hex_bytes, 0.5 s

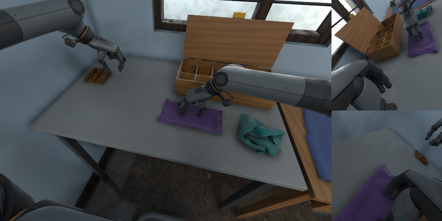R 110 480 410, 0 100 -1, -97 0 23, 52, tips 17 12 123, 27 81 124, 6 81 125, -13 40 67. L -222 353 551, 0 100 0, -95 0 -33, 31, tips 17 -23 123, 26 -71 125, 6 -71 125, -13 -41 66. Base. Head 12 49. Camera 508, 0 75 66, 100 0 0

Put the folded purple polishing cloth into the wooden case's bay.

8068048767D57FA800754800800800800800800800800800800800800800800800800800800AD5800800800800800800800800800800800800800800800800800
